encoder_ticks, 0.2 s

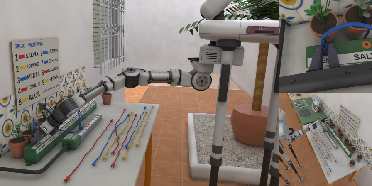R joints -20 94 -117 50 64 -51 75, 894 492 92, 70 17 -70, 24 -97 1, 13. Torso joints 653. Base. Camera 89 1435 592, 31 -92 -23, -95 -32 2
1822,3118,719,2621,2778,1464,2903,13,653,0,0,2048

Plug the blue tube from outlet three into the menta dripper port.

1817,3104,719,2605,2783,1469,2892,0,653,0,0,2048
